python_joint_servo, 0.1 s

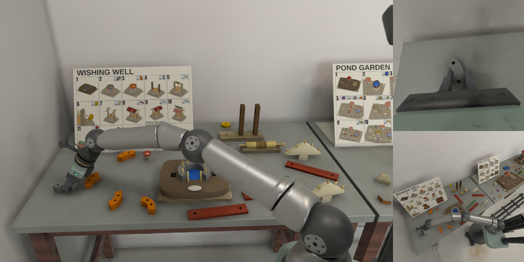R joints 16 73 41 39 -23 42 -29, 879 17 920, 53 29 -80, 48 -88 1, 27. Torso joints 519. Camera 71 585 1611, 40 -78 -48, -89 -45 -1
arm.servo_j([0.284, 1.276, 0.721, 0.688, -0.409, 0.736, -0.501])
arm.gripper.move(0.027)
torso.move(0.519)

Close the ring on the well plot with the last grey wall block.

arm.servo_j([0.282, 1.258, 0.722, 0.680, -0.404, 0.757, -0.499])
arm.gripper.move(0.015)
